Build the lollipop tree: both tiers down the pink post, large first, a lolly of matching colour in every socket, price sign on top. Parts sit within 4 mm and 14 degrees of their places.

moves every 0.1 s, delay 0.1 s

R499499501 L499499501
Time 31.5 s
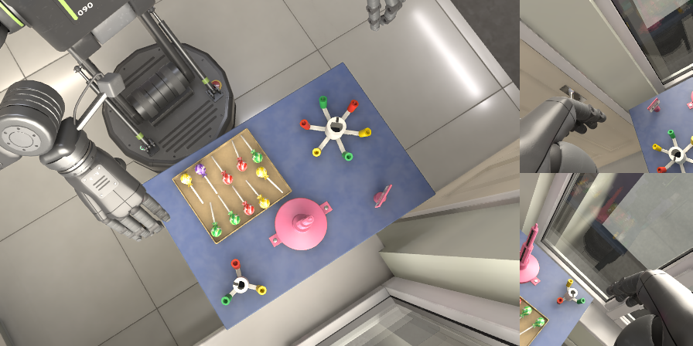C580 R450672272500600500567500426096t515488623i521606624m504606625r487607622l472604602e363656269 L534652346500600500433500574096t515512623i521394624m504394625r487393622l472396602e525647429

R499501501 L499501501e501503498
R499506500e503511498 L499506500e505514493
R499513499e505520496 L500513500e507525489
R500520499e506527495 L500520499e508533487
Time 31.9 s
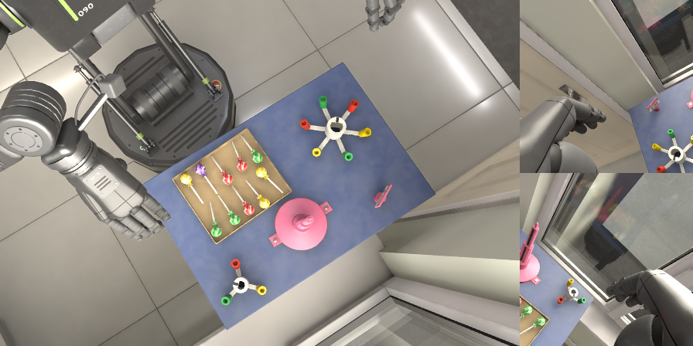C580 R450675271500600500567500426096t515488623i521606624m504606625r487607622l472604602e364659268 L534655346500600500433500574096t515512623i521394624m504394625r487393622l472396602e527653427

R500526500e506531494 L500525499e509537487
R500526500e505530494 L499526499e508535489
R499526500500500500500e504529494 L499526500501500500500e508534490
R499521500e505525495 L499521501e506529491
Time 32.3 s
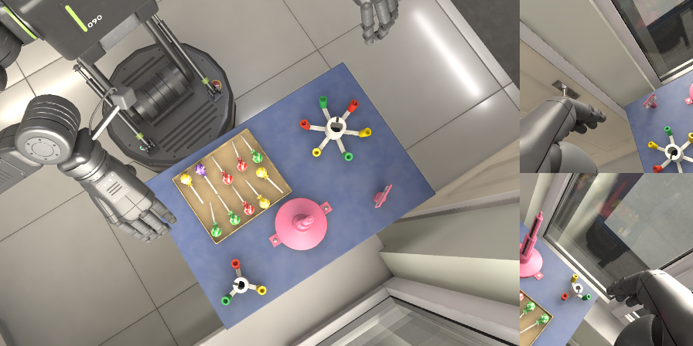C580 R450685271500600500567500426096t515488623i521606624m504606625r487607622l472604602e366669266 L535665345500600500433500574096t515512623i521394624m504394625r487393622l472396602e529664424

R499520501e505525494 L499520501e506528491
R499521501e506527494 L499521500e506530490
R499524500501500500500e506529493 L500524500e508533490
R500523500e507528493 L500523500e508532489
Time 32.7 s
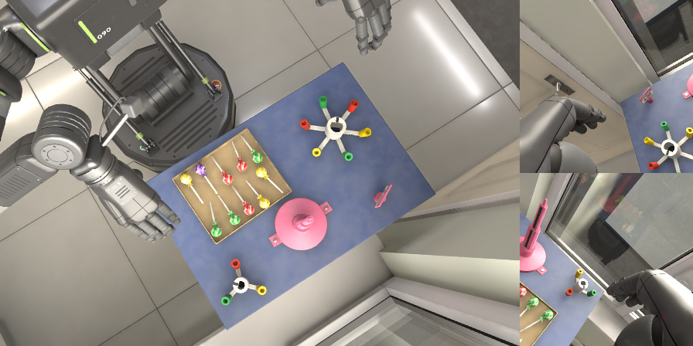C580 R450695271500600500567500426096t515488623i521606624m504606625r487607622l472604602e367680264 L535674345500600501433499574096t515512623i521394624m504394625r487393622l472396602e532677420

R499523500e507529493 L499523500e508532489
R499519501e507525493 L498519501e507527491
R499520501e507526493 L498520501e506525494
R499519501e508525493 L499519502e506522496
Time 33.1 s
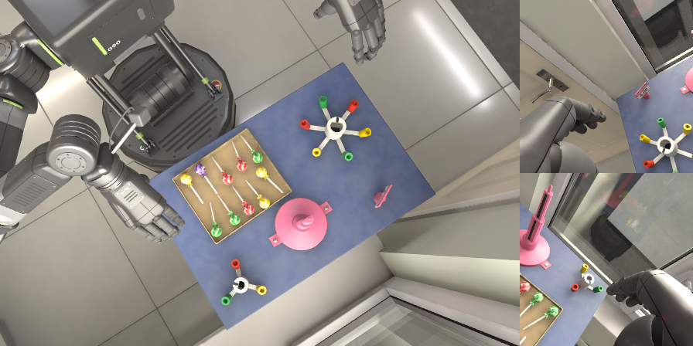C580 R450705271500600501567501426096t515488623i521606624m504606625r487607622l472604602e370694260 L535685345500600501433499574096t515512623i521394624m504394625r487393622l472396602e536692416

R499520502e509527492 L499520501e506521499
R498519502e510527492 L499518502e505520500
R498514502499500500500e511526492 L498514502e504518498
R497507502e510518494 L497507503499500500500e503512498
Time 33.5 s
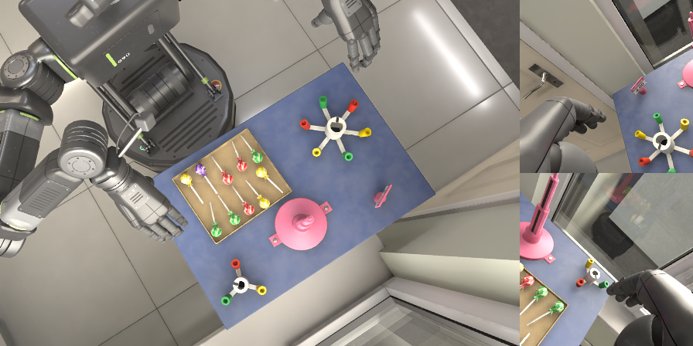C580 R450713271500600501567501426096t515488623i521606624m504606625r487607622l472604602e374705257 L535693346500600501433499574096t515512623i521394624m504394625r487393622l472396602e538700415

R497500502 L496500503
hold
hold
R499502501500500500500 L499501500
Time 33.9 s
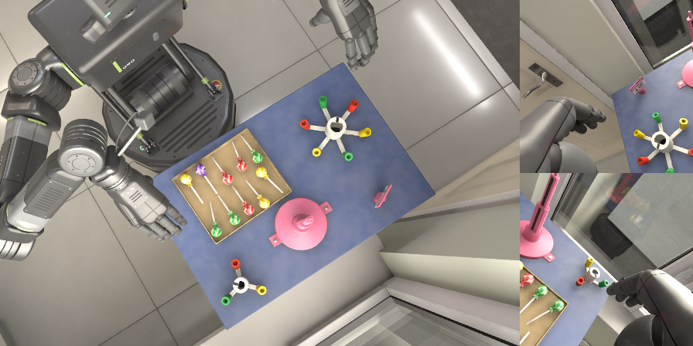C580 R449713272500600500567500426096t515488623i521606624m504606625r487607622l472604602e375707256 L534693346500600500433500574096t515512623i521394624m504394625r487393622l472396602e538701415

R500502500
hold
hold
Li501500500r500508501l500501501
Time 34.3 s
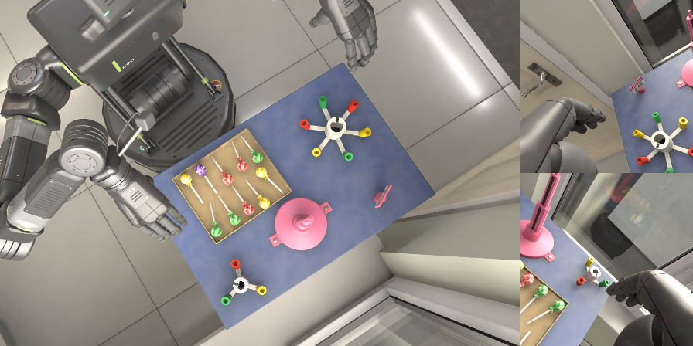C580 R450714272500600500567500426096t515488623i521606624m504606625r487607622l472604602e375707256 L534693346500600500433500574096t515512623i521394624m504394625r487393622l472396602e538701415

Li502500500m501500500r500538496l502520507
Li502500500m502500500r502562471l505552498
Lr502552451l507561471
Lr503524452l505539452
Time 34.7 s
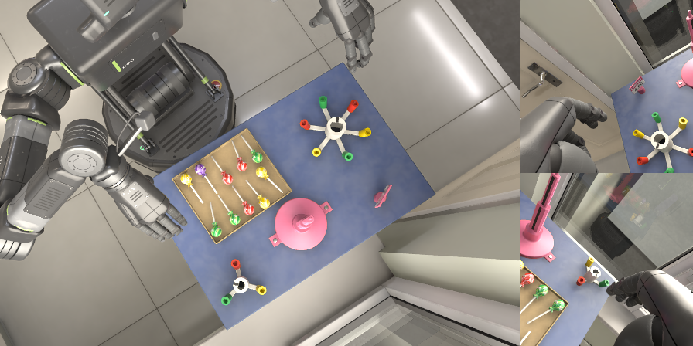C580 R450714272500600500567500426096t515488623i521606624m504606625r487607622l472604602e375707256 L534693346500600500433500574096t515512623i523395624m505394625r488449604l475437606e538701415

Lr501504474l502512465
Ll500499484
hold
L500503500499501500500t500495501i500509501m500506500r500500499l500499497
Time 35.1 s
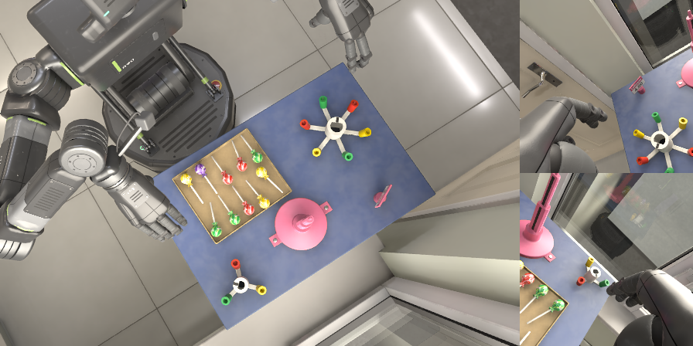C580 R450714272500600500567500426096t515488623i521606624m504606625r487607622l472604602e375707256 L534693346500600500433500574096t515512623i523394624m506394625r490460567l478461562e538701415

L501510498499503501500t500489501i500514501m500511500e500503510
L503521494498506504500t500489501i501513500m500512500e500507520
L507533490496509507500t500487500i501511500m500512500e501514525
L510544486495511509500t500489500i500505500m500511500
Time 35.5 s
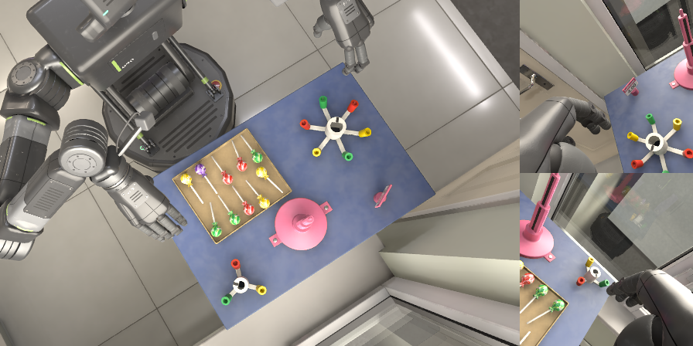C580 R449714272500600500567500426096t515488623i521606624m504606625r487607622l472604602e375707256 L535699344496600498437499578078t515501624i524410625m506406625r490460566l478461560e538702419

L511549484495512509500t500495500i500504500m500505500
L511551483495513509500t500497500
L511551483494513509500t500492500i500505500m500503500r500500499l501500498
L511551483494513510500t500498500i500501500m500501500r500499500l501500500
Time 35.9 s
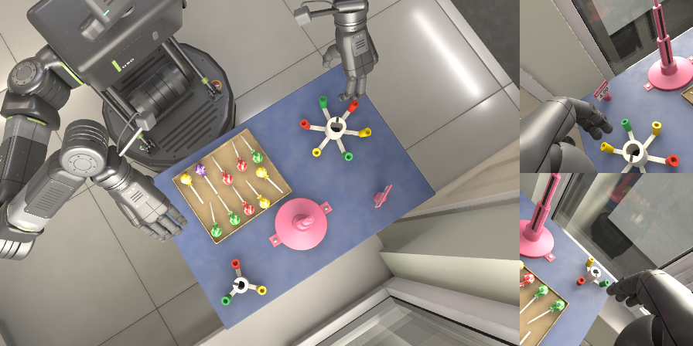C580 R450714271500600500567500426096t515488623i521606624m504606625r487607622l472604602e375707256 L539720337482598494453497588063t515493624i524415625m506413625r490460566l478461560e540714426

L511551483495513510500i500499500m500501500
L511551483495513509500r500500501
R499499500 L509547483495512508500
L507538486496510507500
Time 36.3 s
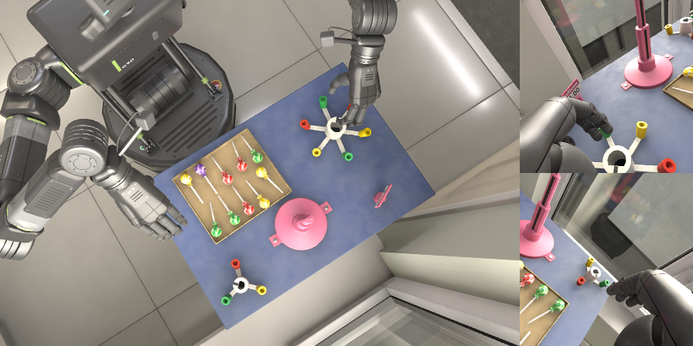C580 R450714272500600500567500426096t515488623i521606624m504606625r487607622l472604602e375707256 L544741330467594492470498595061t515491624i524415625m506415625r490460566l479461560e540725428

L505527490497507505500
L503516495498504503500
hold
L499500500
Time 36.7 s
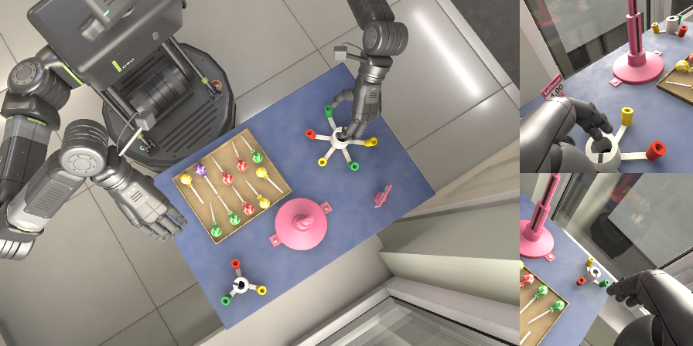C580 R450714272500600500567500426096t515488623i521606624m504606625r487607622l472604602e375707256 L546752326460591491479500598061t515491624i524415625m506415625r490460566l479461560e540732425

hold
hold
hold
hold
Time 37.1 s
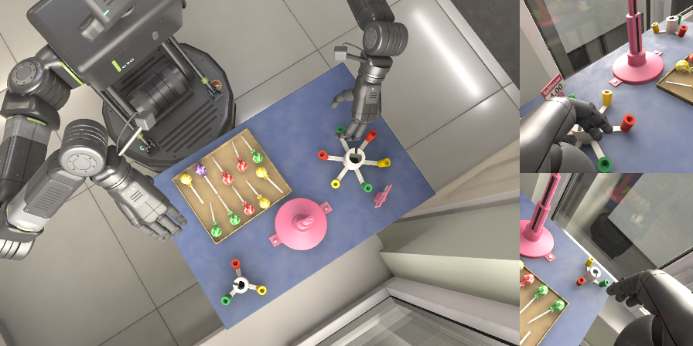C580 R450714272500600500567500426096t515488623i521606624m504606625r487607622l472604602e375707256 L545752326460591491479500598061t515491624i524415625m506415625r490460566l479461560e540732425

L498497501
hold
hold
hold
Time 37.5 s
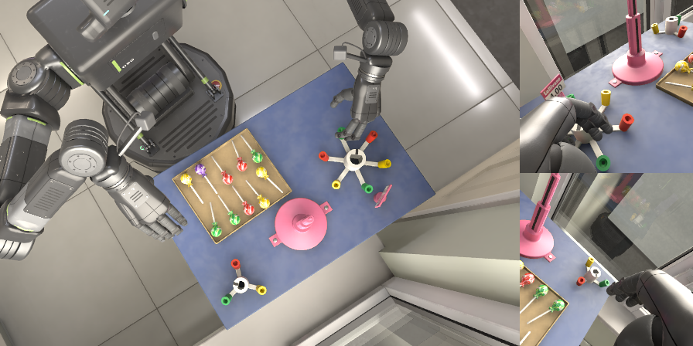C580 R450714272500600500567500426096t515488623i521606624m504606625r487607622l472604602e375707256 L545751326460591491479500598061t515491624i524415625m506415625r490460566l479461560e540732425

L503499494500501500500
L507499487500503500500
L513500476500506500500
L518500468500507499500
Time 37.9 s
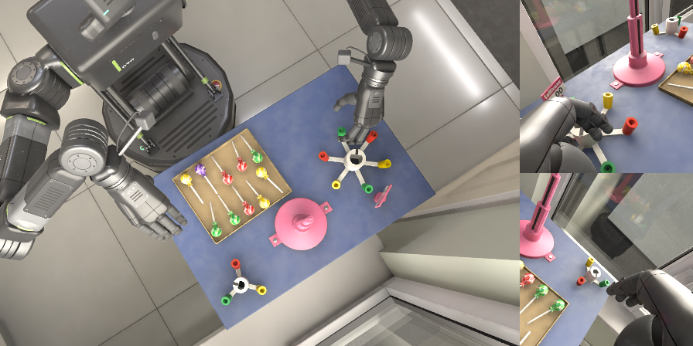C580 R450714272500600500567500426096t515488623i521606624m504606625r487607622l472604602e375707256 L548751321460591493483500599061t515491624i524415625m506415625r490460566l479461560e541732418

L520501464500507499500
L519501466500507499500e498492449
L514500474500506500500
L509499483500504499500
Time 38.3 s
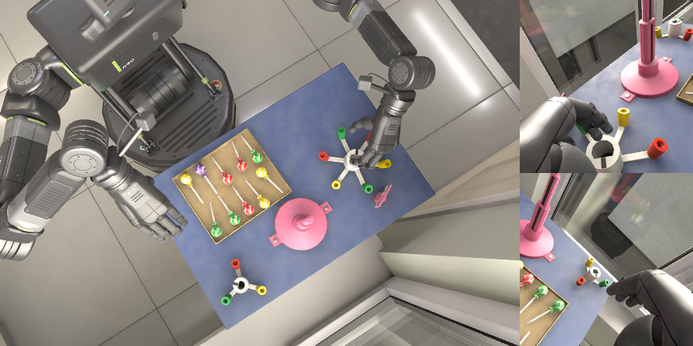C580 R450714271500600500567500426096t515488623i521606624m504606625r487607622l472604602e375707256 L556752307459591497493500600061t515491624i524415625m506415625r490460566l479461560e540730398

L504499492500502499500
L501499498
hold
hold
hold
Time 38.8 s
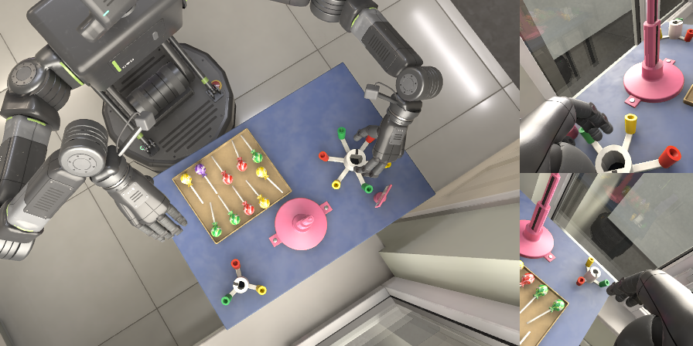C580 R450714272500600500567500426096t515488623i521606624m504606625r487607622l472604602e375707256 L557752305460592498495500600061t515491624i524415625m506415625r490460566l479461560e540729395

L500505499
L500511497
L500516496
L500517496499499500500
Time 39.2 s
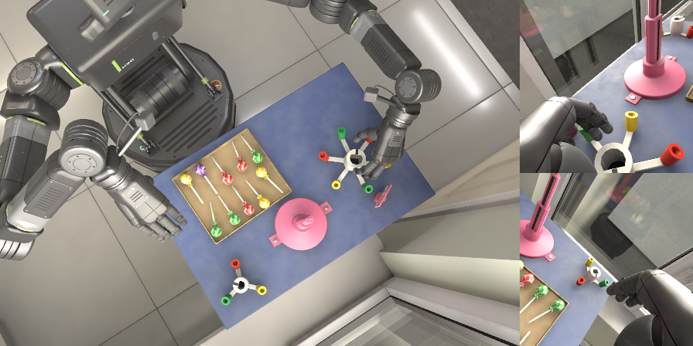C580 R450714271500600500567500426096t515488623i521606624m504606625r487607622l472604602e375707256 L558757304460592498495500600061t515491624i524415625m506415625r490460566l479461560e539731394

L499515498
L499512500
L499505501500500500500
L499502501
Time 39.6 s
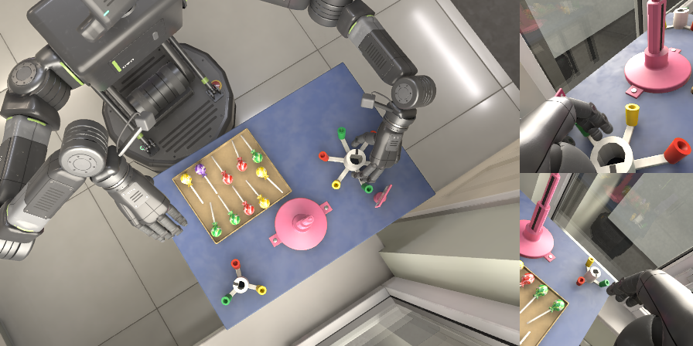C580 R450714271500600500567500426096t515488623i521606624m504606625r487607622l472604602e375707256 L558762304460591497494500600061t515491624i524415625m506415625r490460566l479461560e539734394

hold
Lt500495500i500505500m500505500
hold
Lt500495500i500505500m500505500
Lt500496500i500505500m501505500
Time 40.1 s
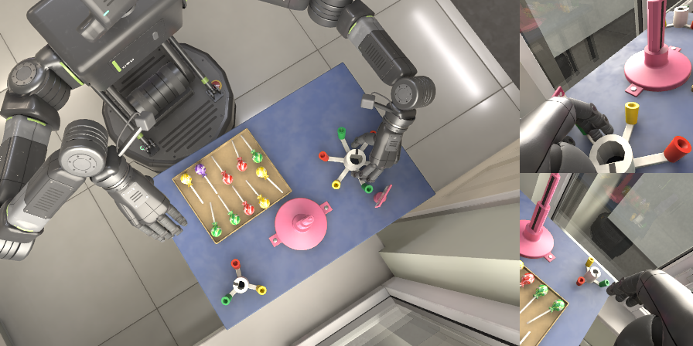C580 R450714271500600500567500426096t515488623i521606624m504606625r487607622l472604602e375707256 L558762304459591498494500600053t515487624i524419625m506419625r490460566l479461560e539734394

Lt500496500i500505500m501505500
Lt500496500i500505500m500505500
Lt500496500i500505500m500505500
Lt500501500i499500500m500505500
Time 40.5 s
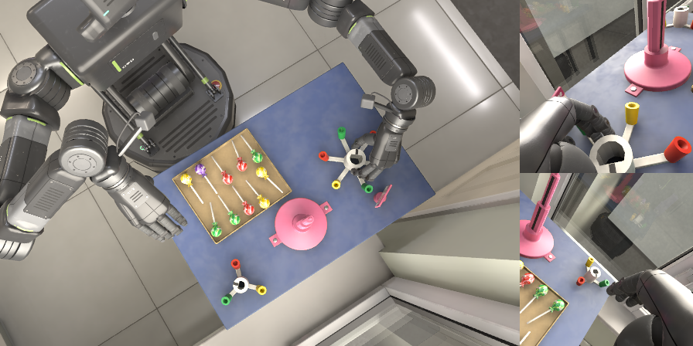C580 R450714271500600500567500426096t515488623i521606624m504606625r487607622l472604602e375707256 L558762304459591498494500600044t515483624i524424625m507424625r490460566l479461560e539734394

Lt500496499i500502499m500502499r500500499
Lt501486498i499505499m500504498r500500497l500500498
Lt501478496i499509499m499507498
Lt501478495i499510498m499509497r500500497l500500497
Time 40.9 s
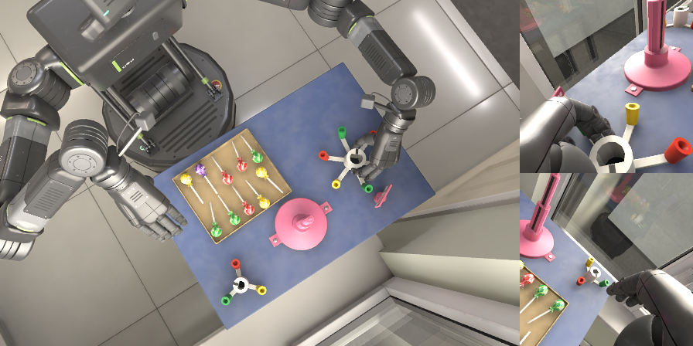C580 R450714271500600500567500426096t515488623i521606624m504606625r487607622l472604602e375707256 L558762304459591498494500600041t515482624i523426625m506426625r490460564l479461558e539734394

Lt501478495i499512498m500511497r500500497
Lm500512497r500500497l501500498
Li499512498r500500497l501499498
Lr500500497l501499498
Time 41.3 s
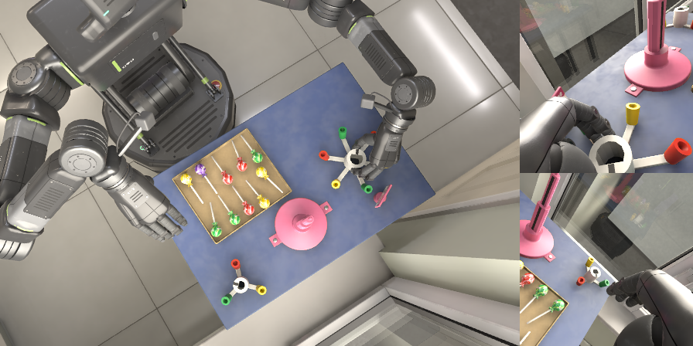C580 R450714271500600500567500426096t515488623i521606624m504606625r487607622l472604602e375707256 L558762304459591498494500600040t515481624i524426625m506426625r490460561l479460555e539734394

Ll500500498
L499497500t503479496r500499497l500500498
L499490500
L499480500t503478495l500499498
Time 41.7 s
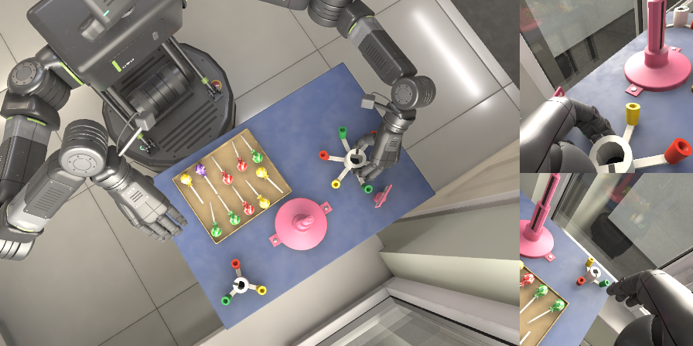C580 R450714271500600500567500426096t515488623i521606624m504606625r487607622l472604602e375707256 L558762304459591498494500600040t515482624i524426625m506426625r491460558l479460553e539734394

L496467497500498500500
L491457492500496500500t502478495m500510497r499499499
L483453484500492500500e499478493
L477454476500488500500e498476492
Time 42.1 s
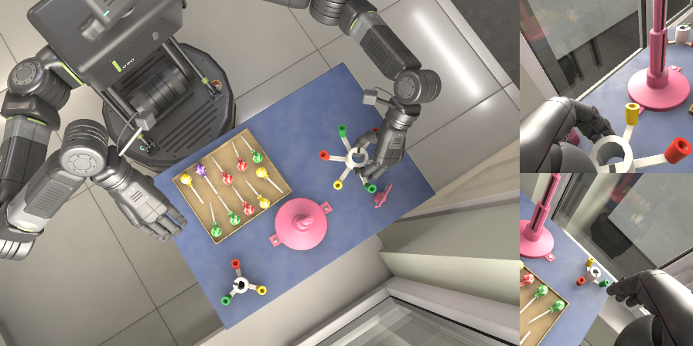C580 R450714272500600500567500426096t515488623i521606624m504606625r487607622l472604602e375707256 L556748301459591496490500600040t516482624i524427625m506427625r490459557l479459551e539729392

L475456473500485500500r500498499l500499499
L474457472499485500500
L473457472499485500500
L473457472500484500500
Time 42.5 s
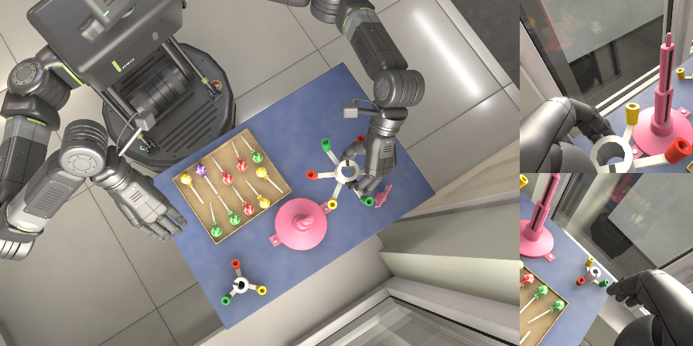C580 R449714271500600500567500426096t515488623i521606624m504606625r487607622l472604602e375707256 L546731289461591488470500596040t516482624i524427625m506427625r490457556l478458551e538719388

L473457471500484500500
L472458471500484500500
L472458471500484500500
L472459471500485500500e475465471
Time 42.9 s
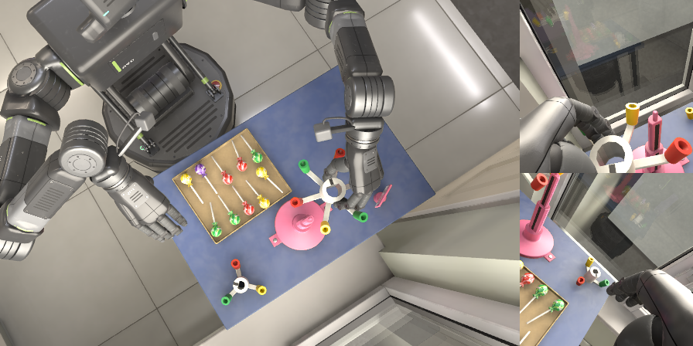C580 R449714271500600500567500426096t515488623i521606624m504606625r487607622l472604602e375707256 L534711275465591479447500585040t516482624i524427625m506427625r490457556l478458551e531705376

Re502501500 L473461472499486500500
L476467476499487500500
L484486484500489500500
L493499493500493500500
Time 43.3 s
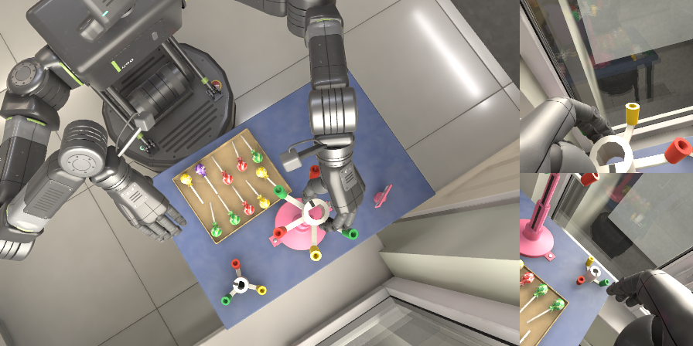C580 R449714271500600500567500426096t515488623i521606624m504606625r487607622l472604602e375707256 L525700265469591473434500575040t516482624i524427625m506427625r490457556l478458551e523696368

L498505499
L500502502499499500500
hold
hold
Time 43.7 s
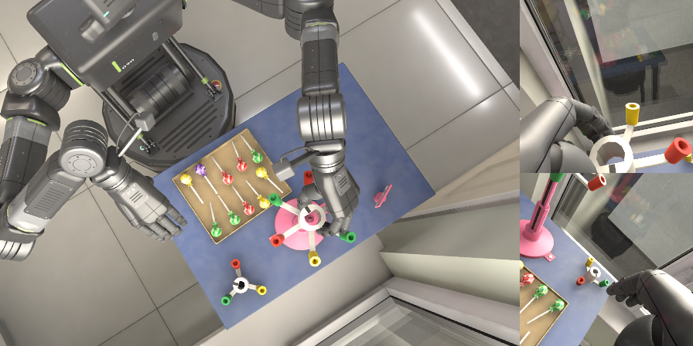C580 R449714271500600500567500426096t515488623i521606624m504606625r487607622l472604602e375707256 L524701264471591471430500572040t516482624i524427625m506427625r490457556l478458551e522695366

hold
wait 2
L501499502
hold
hold
